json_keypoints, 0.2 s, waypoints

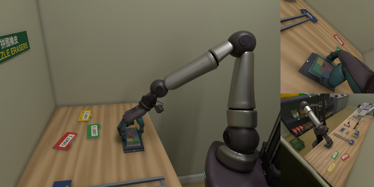R 478 60 32, 0 0 -100, 83 55 0, 55, tips 15 11 124, 24 82 125, 7 81 125, -10 41 58, -21 40 52. Base. Camera 227 640 512, 32 -85 -41, -93 -37 4
{"arm": {"points": [478.3, 59.8, 152.5, 446.7, 38.8, 32.6, 509.3, 80.5, 32.4], "thumb": [15.3, 11.3, 124.2], "index": [23.6, 81.5, 125.4], "middle": [6.6, 81.5, 125.2], "ring": [-9.5, 40.7, 57.5], "little": [-21.5, 40.4, 52.2]}, "base": [0.0, 0.0, 0.000]}

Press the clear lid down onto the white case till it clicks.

{"arm": {"points": [479.1, 59.1, 149.6, 451.7, 42.4, 30.0, 502.5, 76.3, 29.2], "thumb": [16.1, 25.2, 122.6], "index": [22.8, 73.3, 124.5], "middle": [6.3, 73.3, 123.2], "ring": [-10.5, 43.1, 55.7], "little": [-21.6, 41.9, 50.7]}, "base": [-0.5, -0.3, 0.000]}
